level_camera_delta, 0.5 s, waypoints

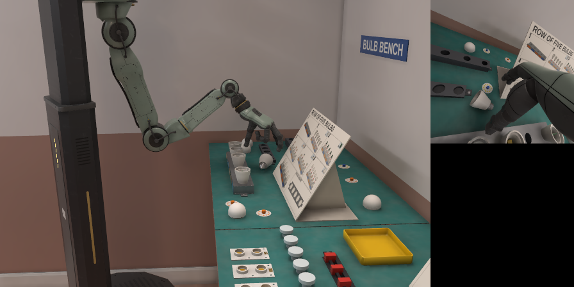R 181 486 1657, 5 99 9, 91 0 -41, 115, tips 20 -13 148, 31 125 149, 8 126 150, -13 49 79. Base. Camera 593, 0 28 96, 100 2 0

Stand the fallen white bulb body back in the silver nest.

R509499521473499512475t500518501i500487501m500486500r500500500 B500500500
